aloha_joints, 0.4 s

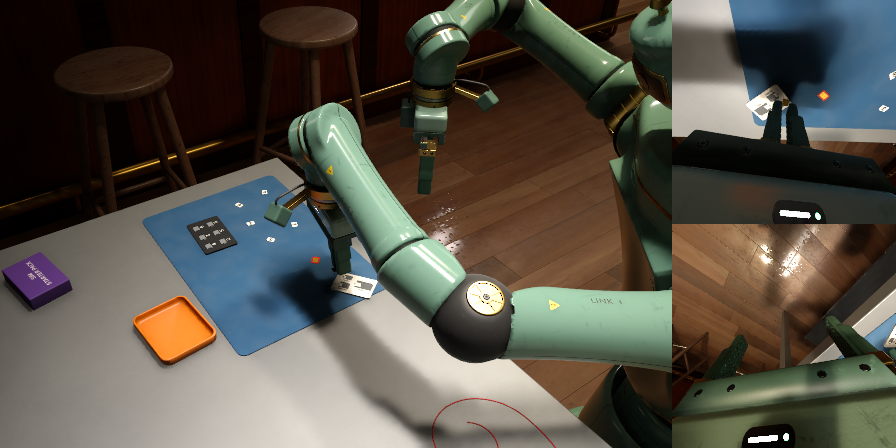R joints 141 34 -97 106 -101 113 -146, 514 -129 78, 0 0 -100, 0 100 0, 110. L joints 115 14 -73 68 146 -140 -42, 628 76 34, -10 -4 -99, 48 -88 -1, 8. Torso joints 109. Camera 548 787 645, 10 -79 -60, -99 -12 0
[2.001, 0.245, -1.271, 1.190, 2.543, -2.435, -0.735, 0.08, 2.459, 0.595, -1.698, 1.854, -1.771, 1.968, -2.544, 1.00, 0.109]

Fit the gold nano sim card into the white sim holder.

[1.991, 0.264, -1.272, 1.286, 2.522, -2.457, -1.065, 0.08, 2.457, 0.595, -1.698, 1.854, -1.772, 1.967, -2.544, 1.00, 0.109]
